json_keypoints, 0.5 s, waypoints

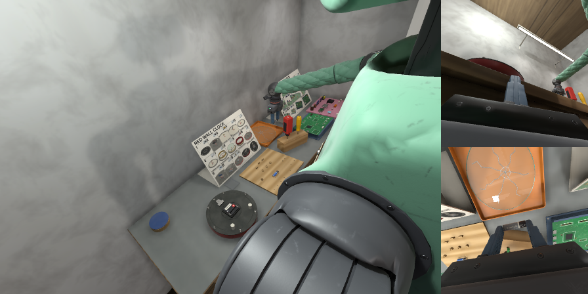R 697 -732 152, -1 0 -100, 0 -100 0, 48. L 378 -93 -36, 46 -13 88, -27 -96 0, 0. Base. Camera 68 314 888, 61 -52 -60, -72 -67 -16
{"right": {"points": [698.0, -732.6, 271.8, 697.3, -698.4, 151.8, 697.1, -766.4, 151.7]}, "left": {"points": [322.8, -77.7, -141.0, 375.5, -103.0, -35.8, 380.9, -83.8, -35.7]}, "base": [0.0, 0.0, 0.000]}

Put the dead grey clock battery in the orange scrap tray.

{"right": {"points": [714.1, -792.4, 197.9, 713.7, -763.8, 77.7, 713.6, -822.2, 78.1]}, "left": {"points": [323.0, -78.1, -141.2, 375.7, -103.3, -35.9, 381.1, -84.0, -35.9]}}
